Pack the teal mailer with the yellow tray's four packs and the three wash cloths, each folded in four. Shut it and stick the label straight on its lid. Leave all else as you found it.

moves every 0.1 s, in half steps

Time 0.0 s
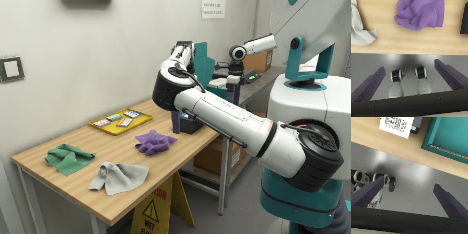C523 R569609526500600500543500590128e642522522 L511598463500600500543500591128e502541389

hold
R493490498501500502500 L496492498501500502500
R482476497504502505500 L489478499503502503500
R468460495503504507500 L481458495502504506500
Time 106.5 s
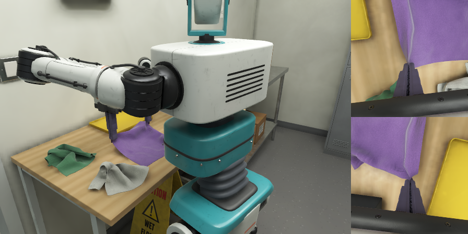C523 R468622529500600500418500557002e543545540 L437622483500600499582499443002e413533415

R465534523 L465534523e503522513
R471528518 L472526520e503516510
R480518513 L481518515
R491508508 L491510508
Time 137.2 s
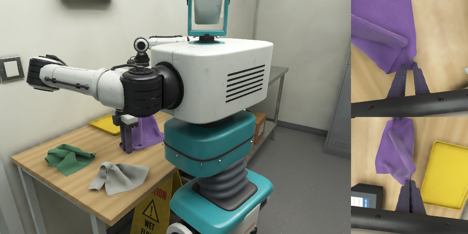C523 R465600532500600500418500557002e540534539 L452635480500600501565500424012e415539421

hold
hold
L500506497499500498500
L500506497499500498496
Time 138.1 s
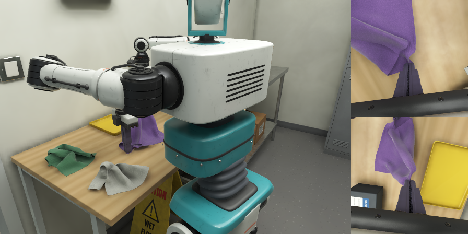C523 R465600532500600500418500557002e540534539 L452635480500600501565500424002e415539421

hold
hold
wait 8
R498508507500504500500
R494516515500510500500
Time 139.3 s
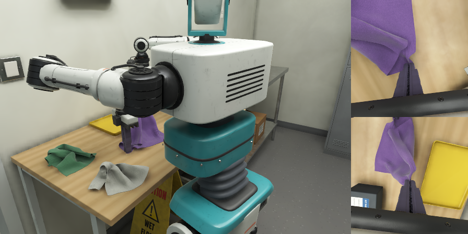C523 R465601532500600500418499558002e540535539 L452635480500600501565501424002e415539421

R492526522499514498500
R489532524500514500500
R490536526500514500500
R492538525500516500500
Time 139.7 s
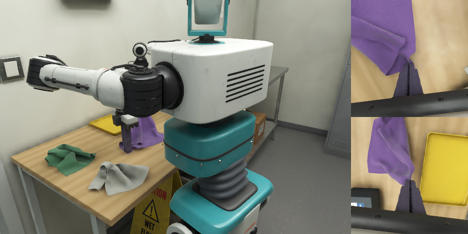C523 R463607537500600500425500566002e538538538 L452635480500600501565501424002e415539421

R493542521500514500500
R495544517501512502500
R499546511501508502500
R500544510500508500500
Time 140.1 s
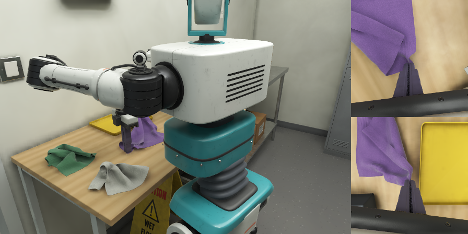C523 R462616541500600500431500572002e537543538 L452635480500600501565501424002e415539421

R502544509500508500500e499514498
R501544507500506500500
R501536504501504502500
R501528502500504500500
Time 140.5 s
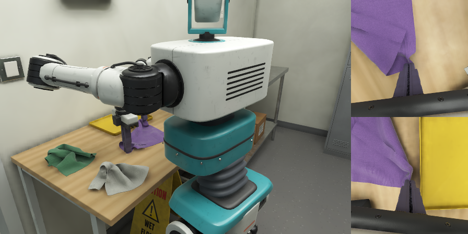C523 R463626542500600500435500576002e537547537 L452635480500600501565501424002e415539421

R500512503500502500500
hold
hold
R500500500500500500537
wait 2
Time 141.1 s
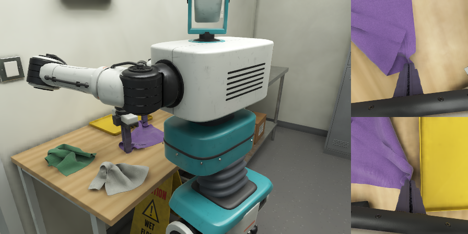C523 R463628542500600500435500576002e537548537 L452635480500600501565501424002e415539421

hold
hold
hold
hold
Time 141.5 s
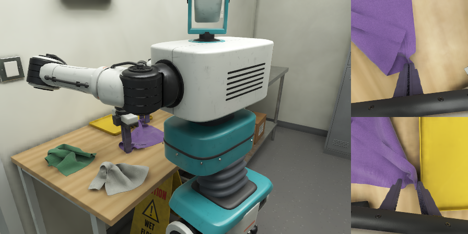C523 R463628542500600500435500576039e537548537 L452635480500600501565501424002e415539421

hold
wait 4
R497488500500498500500
R497472497500496500500
R495454494500494500500
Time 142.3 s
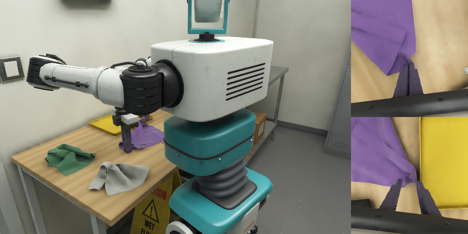C523 R463623542500600500434500575039e537547538 L452635480500600501565501424002e415539421

R498444491500490500500
R509446482500486500500
R523456474500482500500
R536476468499480498500
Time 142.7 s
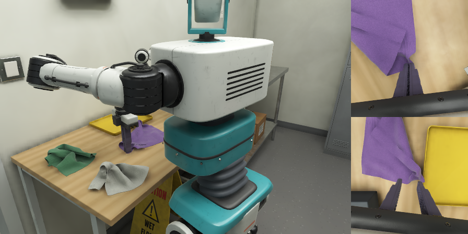C523 R466612537499600500425499567039e540541539 L452635480500600501565501424002e415539421

R545496464499478498500
R548508461500478500500
R550512463500480500500
R550514463499480498500
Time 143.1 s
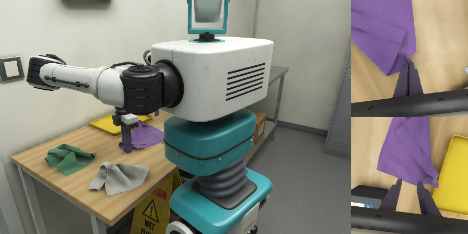C523 R476614529499600501416499554039e550542543 L452635480500600501565501424002e415539421

R550514463499480498500
R550514463499480498500e534500511
R550514463499480498500e532498508
R540510470499484498500
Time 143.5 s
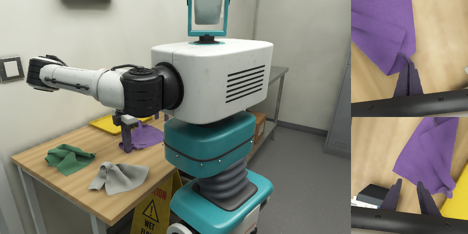C523 R487617521499600501408499540039e558542545 L452635480500600501565501424002e415539421

R528508480499490498500
R514506489499494498500
hold
hold
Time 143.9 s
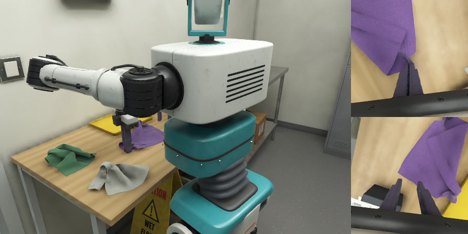C523 R490618519500600500407500537039e560543545 L452635480500600501565501424002e415539421

hold
hold
R502508499500508500500
R505516496500514500500
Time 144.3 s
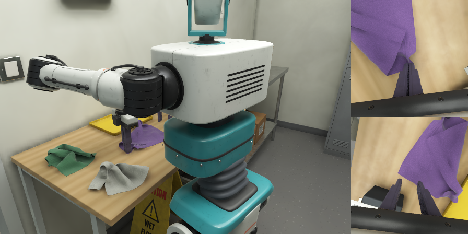C523 R490619518500600500409500540039e560543545 L452635480500600501565501424002e415539421

R507524492500520500500
R508530491500528500500
R510534490500530500500
R510534490500528500500
